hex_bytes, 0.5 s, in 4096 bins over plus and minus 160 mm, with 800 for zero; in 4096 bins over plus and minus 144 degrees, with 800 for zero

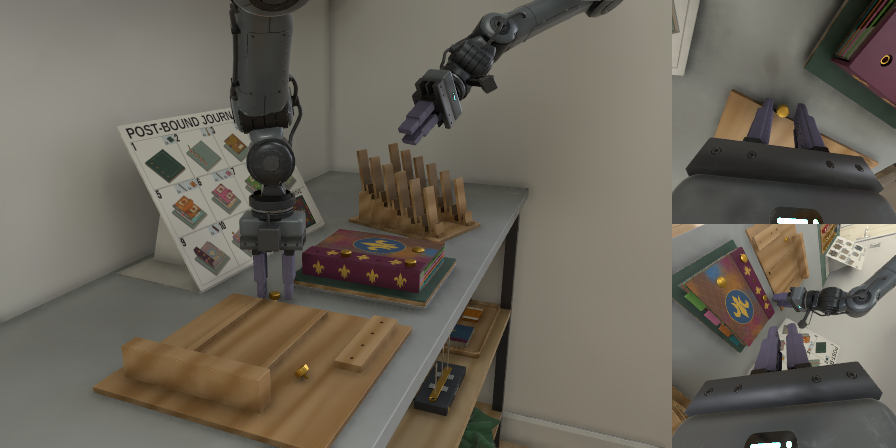R 129 160 1057, -59 54 -59, -35 -84 -41, 13. L -97 378 883, 0 100 0, 100 0 -7, 32. Base. Camera 1220, 0 29 96, 100 1 0

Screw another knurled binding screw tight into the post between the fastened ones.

800800800800800800DBD7FB802802800800800E36800800800
